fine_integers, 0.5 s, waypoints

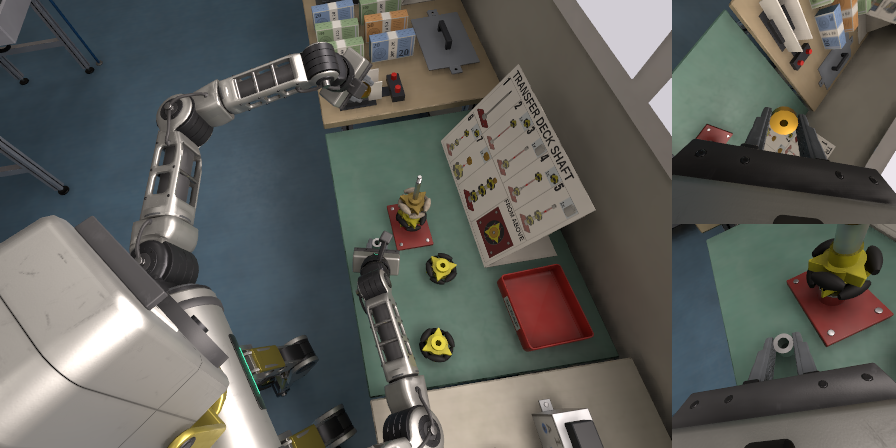R 470 194 27, 44 61 -65, 81 -59 0, 25. L 584 443 308, 57 23 -79, 79 13 60, 35. Base. Camera 237 -134 958, 16 42 -89, 86 -50 -8
47029,19390,2718,-22767,-11551,-10427,2471,58422,44280,30765,17112,21044,8140,3502,0,0,0

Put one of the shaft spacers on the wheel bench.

47028,19374,2110,-22767,-11564,-10432,3971,58411,44268,30801,17108,21038,8146,2480,-3,0,0
